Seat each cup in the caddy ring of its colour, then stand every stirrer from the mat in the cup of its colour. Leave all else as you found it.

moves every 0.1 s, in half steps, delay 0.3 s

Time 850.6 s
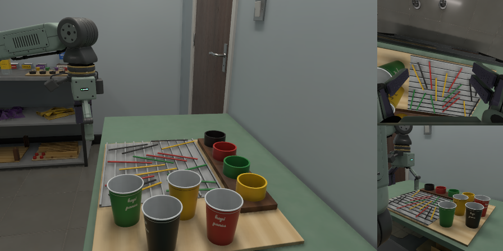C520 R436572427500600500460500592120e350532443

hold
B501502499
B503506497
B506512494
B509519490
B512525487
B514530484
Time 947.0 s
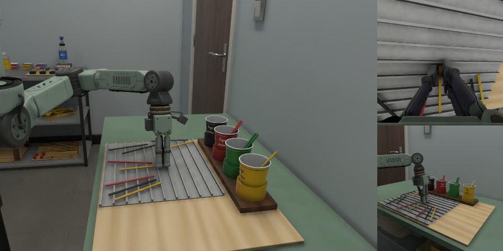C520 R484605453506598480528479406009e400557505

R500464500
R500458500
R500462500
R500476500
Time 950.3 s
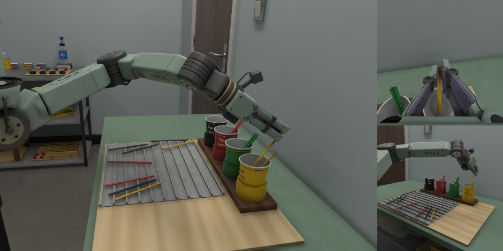C520 R556564415586552501502498400007e444541481

R498512500500500500506
hold
hold
hold
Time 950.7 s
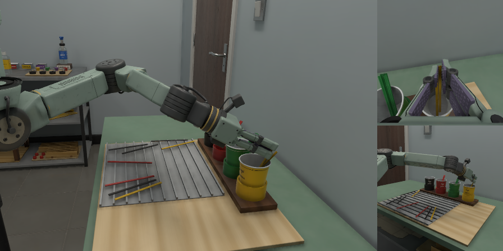C520 R552574413591542499499500400007e441547486

hold
hold
R481498502499498506500
R460498504497494514500
R435496508495490524500
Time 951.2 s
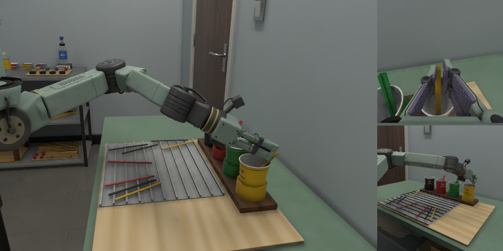C520 R552574413591542499499500400013e441546485

R419498508494488529500
R410504513493488533500e466458507
R407510514493488535500
R408518521493488535500
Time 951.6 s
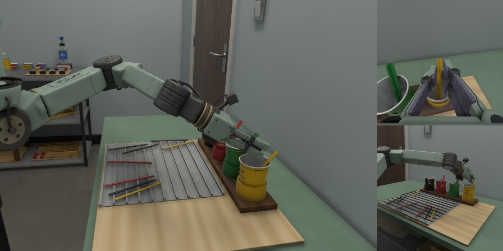C520 R544574414586550502503498400013e438543486

R407524524491488537500
R409528527489488536500
R411528525489488536500
R409528527489488536500
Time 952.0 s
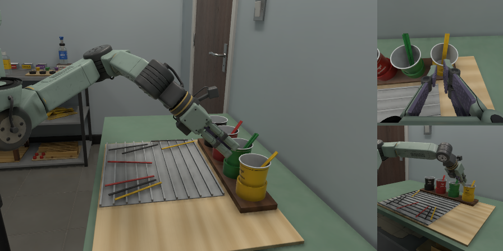C520 R525575417572569506512495401013e431536489

R409528527487488536500
R408530531487488536500
R409530529485488536500
R411532529483490535500
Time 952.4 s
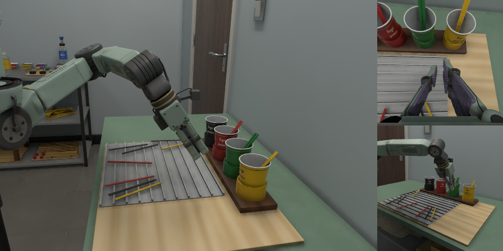C520 R506581422553585504522492403013e423537494

R411536529483490535500
R422544525483490533500
R433554519484490531500
R453552513487492524500
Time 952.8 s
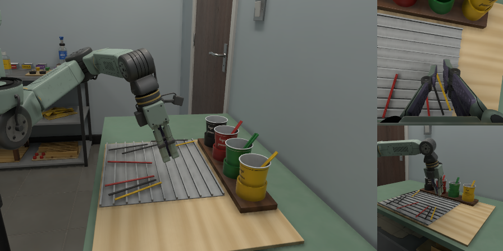C520 R487587428530595498532488406013e412541499

R470542508490496518500
R487524506494498509500
hold
hold
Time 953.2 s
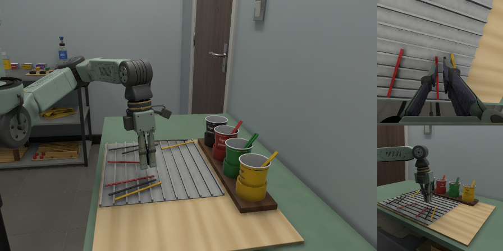C520 R474597433511599488541485410013e404549503

hold
R500512498
R501522496
R503526495
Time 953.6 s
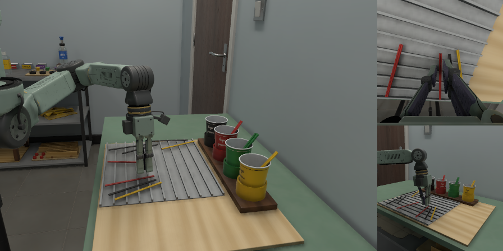C520 R472600433507599486542484411013e402551504

R503524496
R500516498
hold
hold
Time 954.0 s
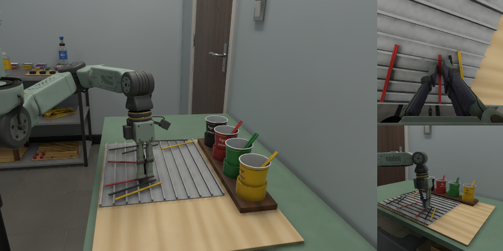C520 R472604433507599486542484411013e403552504

R500500500500500502495
hold
R500500500500500500500
hold
R500496500
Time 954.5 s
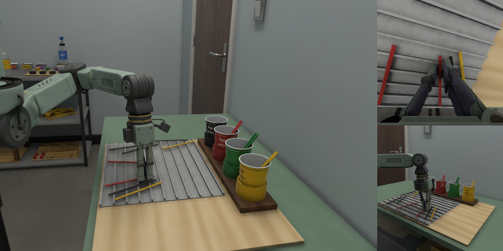C520 R472605433507599486542484411012e404553504

R500482500
R500466500
R500456500
R500460500
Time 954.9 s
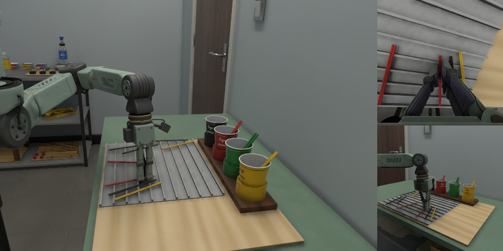C520 R472605432507599486542484411006e404553504

R500476500
hold
hold
R500500500
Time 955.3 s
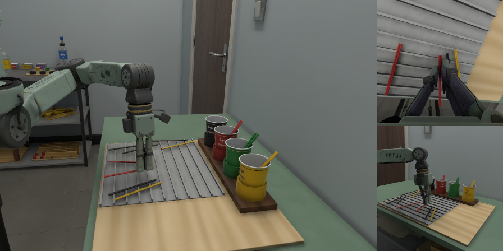C520 R472597432507599486542484411006e404549503

R504498503e504506501
R518488512503500495500
R537476522508500489500
R560460534512498480500
R579450544515498474500
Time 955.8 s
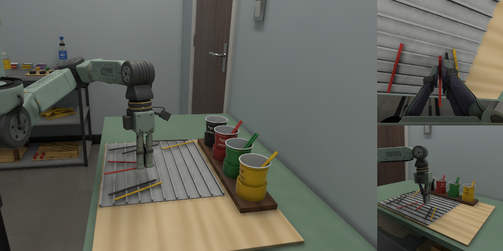C520 R472596433507599486542484411006e404549503

R588442550518498471500
R588442550518498471500
R589438552518498469500
R590438550521500467500
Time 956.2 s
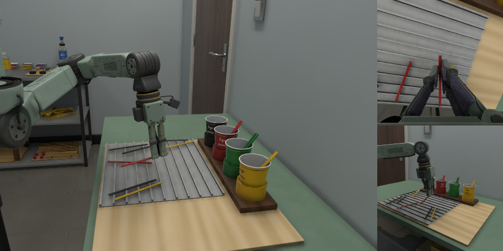C520 R484589439519598493541486410006e405545502

R592438551521500465500
R591438553521500465500
R588442552519500465500
R590440550520500463500
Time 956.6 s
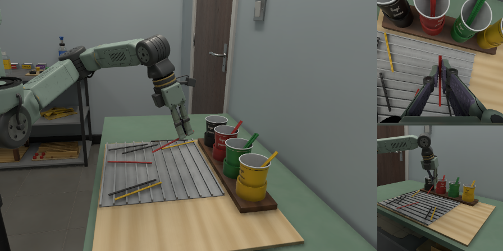C520 R502576450539592506539490409006e408539500

R592440551520500463500
R588444548522502463500
R582456547522502463500
R571476541520502463500
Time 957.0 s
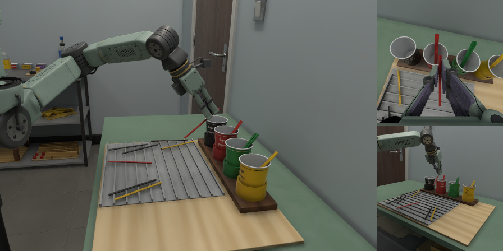C520 R521564460560578518537493407006e411536498

R542526525517502467500
R511574506514502468500
R491600496513502474500
R484596491510502480500
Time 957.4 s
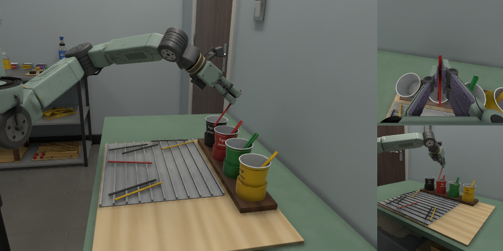C520 R538555470577558527535497406006e414537497

R486570489507502487500
R487552491
R493528496500502498500
R498512500500500500507
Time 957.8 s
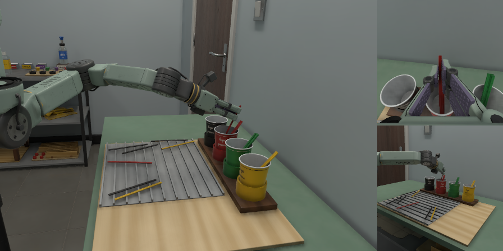C520 R538571470586541531534500406006e411552502

R500502502500500500500
hold
hold
hold
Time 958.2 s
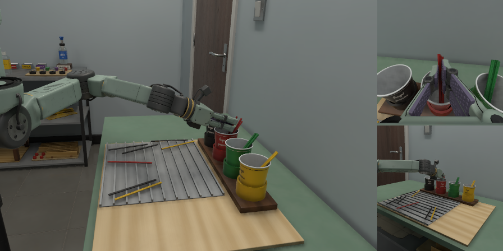C520 R536578469588537531533500406008e409559503

hold
R489490502497500505500
R475482503493502513496
R456470504487504522500
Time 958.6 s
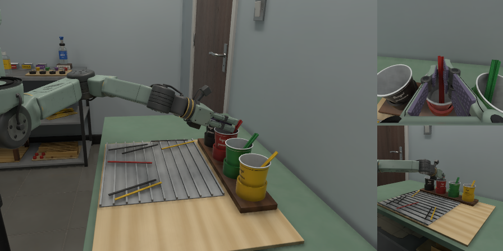C520 R536578469588537530533500406013e409559503

R444466505484506529500
R442474513483506533500
R445488522483506535500
R451508533481508535500
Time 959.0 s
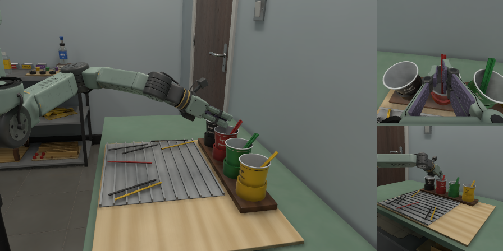C520 R530574470583548526531498405009e405553504

R455522540483508535504
R460534547483508535500
R462542549482508537500
R464546550483510535500
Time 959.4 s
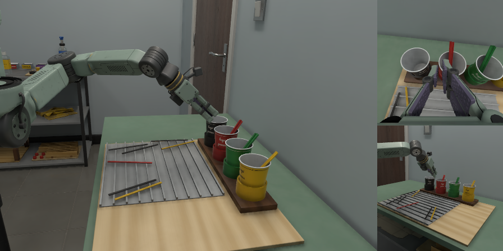C520 R519573475570570515528493404009e396544503

R464546548485510534500
R464546550485510536500
R466546550485510536500
R466546550487510536500
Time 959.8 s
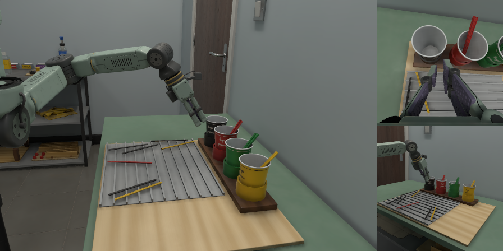C520 R511581485551586502524488404013e394547504

R466544548487510534500
R466546548487510534500
R468544547489510533500
R474536538493508527500
